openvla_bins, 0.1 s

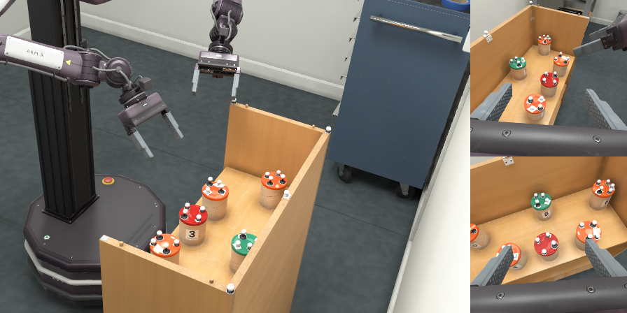R -179 -31 1442, 53 84 9, -62 46 -64, 97. L -58 -176 1582, -11 89 -45, -99 -12 2, 97. Camera 1109, 9 -81 -58

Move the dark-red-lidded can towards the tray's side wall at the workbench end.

140 132 127 131 130 143 225 127 132 122 136 120 122 213
